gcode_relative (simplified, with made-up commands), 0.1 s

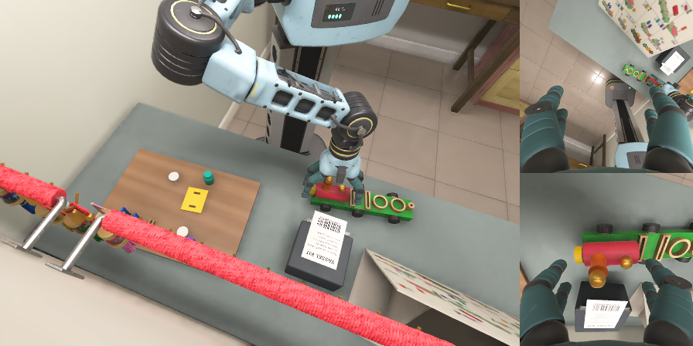R 439 -114 862, 19 -1 -98, 40 91 7, 106, tips 19 -61 131, 19 61 131, -19 61 131, -19 -61 131. L 539 206 1262, 0 0 -100, 0 -100 0, 112, tips 19 66 131, 19 -66 131, -19 -66 131, -19 66 131. Base. Camera 694 -369 1463, -49 14 -86, 23 97 3

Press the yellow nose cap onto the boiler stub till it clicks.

T1 G91 G1 X0.0 Y0.2 Z-6.2 A0.0 B0.0 C0.0 S106.2
